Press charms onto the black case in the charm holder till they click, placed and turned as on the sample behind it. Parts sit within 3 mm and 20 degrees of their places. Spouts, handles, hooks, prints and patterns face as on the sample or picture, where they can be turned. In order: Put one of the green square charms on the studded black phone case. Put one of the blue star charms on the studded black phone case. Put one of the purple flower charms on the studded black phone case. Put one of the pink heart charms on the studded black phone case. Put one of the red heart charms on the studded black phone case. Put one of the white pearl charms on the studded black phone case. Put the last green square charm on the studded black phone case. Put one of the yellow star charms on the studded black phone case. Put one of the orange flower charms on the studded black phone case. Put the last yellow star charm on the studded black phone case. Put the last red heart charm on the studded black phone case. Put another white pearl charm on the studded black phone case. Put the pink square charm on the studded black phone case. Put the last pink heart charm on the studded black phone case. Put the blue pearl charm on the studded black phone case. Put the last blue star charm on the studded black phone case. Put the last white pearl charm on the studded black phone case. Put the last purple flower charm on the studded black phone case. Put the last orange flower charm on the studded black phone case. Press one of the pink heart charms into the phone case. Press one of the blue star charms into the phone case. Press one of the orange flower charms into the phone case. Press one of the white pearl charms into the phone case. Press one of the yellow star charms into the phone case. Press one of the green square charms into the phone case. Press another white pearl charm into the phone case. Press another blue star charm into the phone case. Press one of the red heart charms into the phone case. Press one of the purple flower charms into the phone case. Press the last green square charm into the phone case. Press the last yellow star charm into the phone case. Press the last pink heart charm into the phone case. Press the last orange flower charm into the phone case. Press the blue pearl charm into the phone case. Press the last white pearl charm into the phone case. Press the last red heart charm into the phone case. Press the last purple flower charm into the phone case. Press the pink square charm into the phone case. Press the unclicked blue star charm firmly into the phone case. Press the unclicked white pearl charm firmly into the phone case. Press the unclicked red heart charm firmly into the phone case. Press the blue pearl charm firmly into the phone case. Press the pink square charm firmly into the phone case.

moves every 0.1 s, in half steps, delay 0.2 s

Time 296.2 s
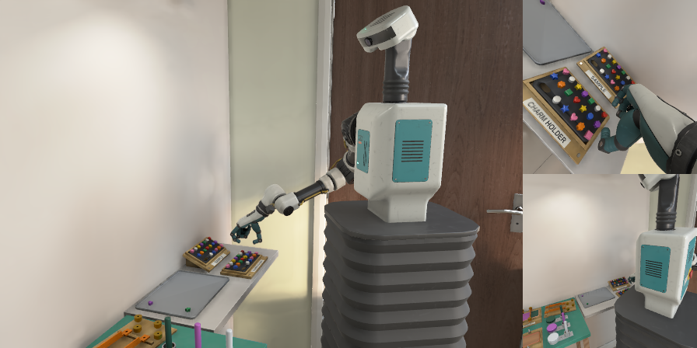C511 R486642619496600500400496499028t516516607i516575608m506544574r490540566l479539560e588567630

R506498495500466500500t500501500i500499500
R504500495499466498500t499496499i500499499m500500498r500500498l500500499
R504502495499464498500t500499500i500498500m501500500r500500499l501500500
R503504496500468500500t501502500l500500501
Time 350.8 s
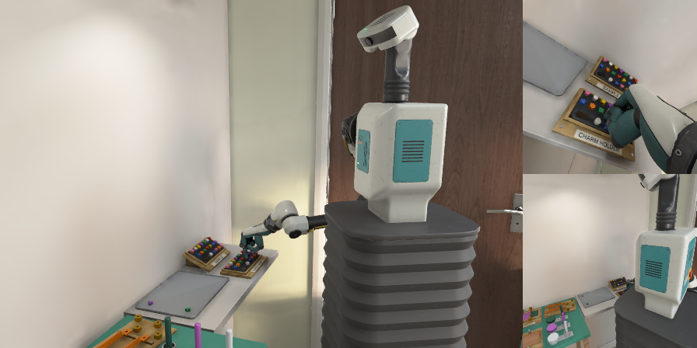C511 R487644597479598499410481538000t521544580i517549625m506544575r490540566l478539559e600597594

R490502512
R496504505
R499508498
R499510498
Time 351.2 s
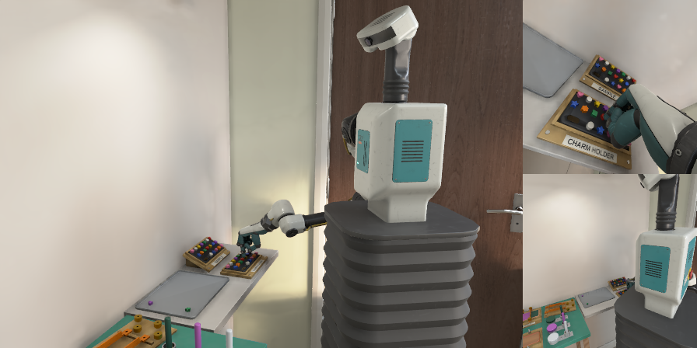C511 R485645601479598499410481538000t521544580i517547624m506544575r490540566l478539559e597595598

R501514502
R504520503
R505526504
R505532506
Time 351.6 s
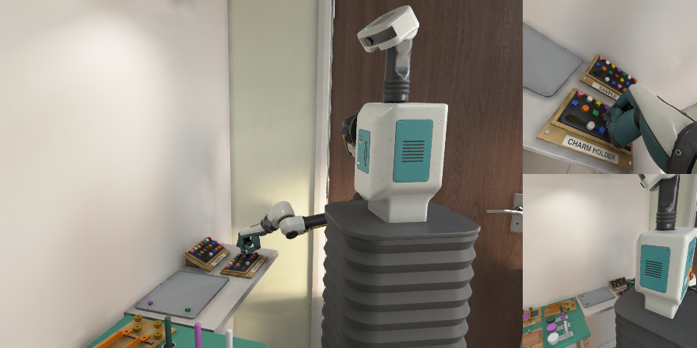C511 R485646601478598499410480538000t521544580i518546624m506544575r490540566l478539559e597596598

R505536506
R508538507
R508540507
hold
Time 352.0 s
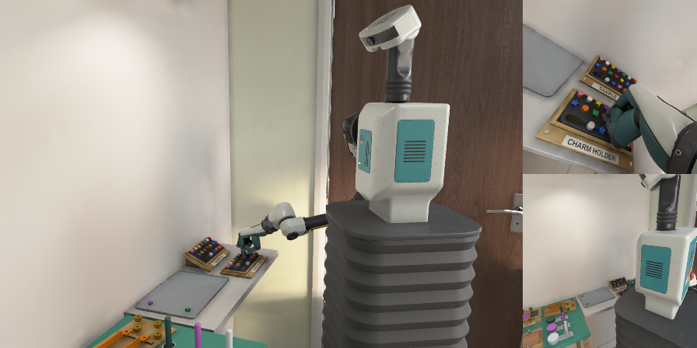C511 R484646601477597499410479537000t521544580i518544623m506544575r490540566l478539559e597596598

R507532505
R506526503i499505502
R504514500i499506502
R504504498i499507502
R504496498i499509503
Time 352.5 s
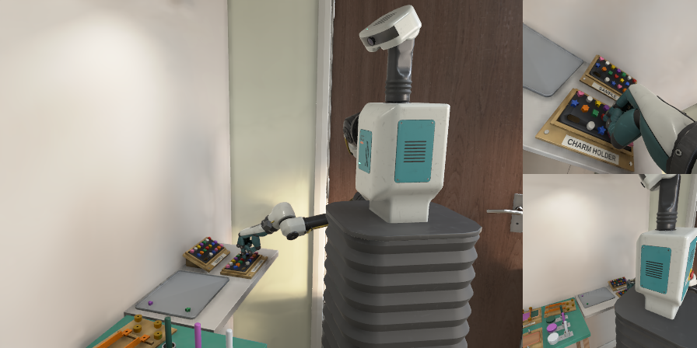C511 R484646601477597499410479538000t521544580i518544623m506544575r490540566l478539559e597596598

R504490500
R506488511i499508502
R508488520i500498499
R511492530i500495499
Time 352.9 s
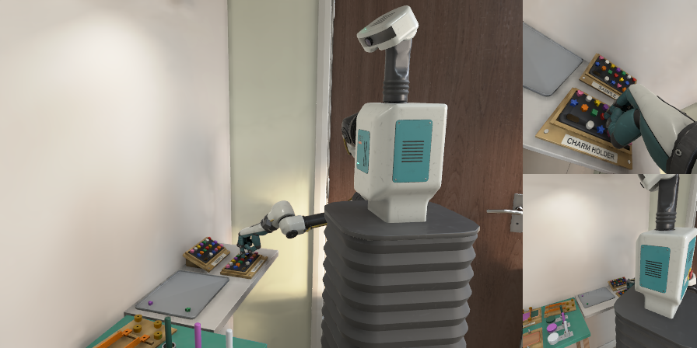C511 R485645602479598499410481538000t521544580i517552626m506544575r490540566l478539559e597595599

R511494535i500497499
R511498533
R509500529
R505504518
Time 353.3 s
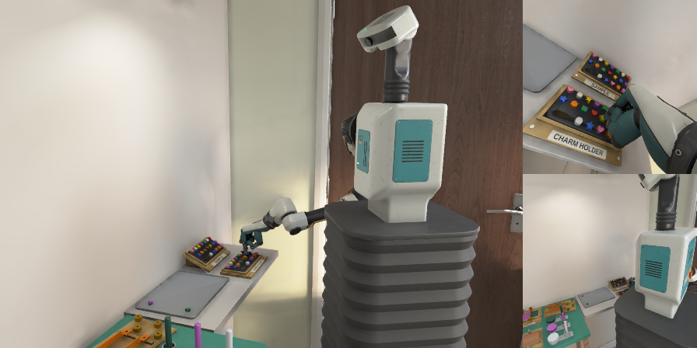C511 R487644607479598499410481538000t521544580i517548625m506544575r490540566l478539559e598589608

R501504506
hold
R499500498
hold
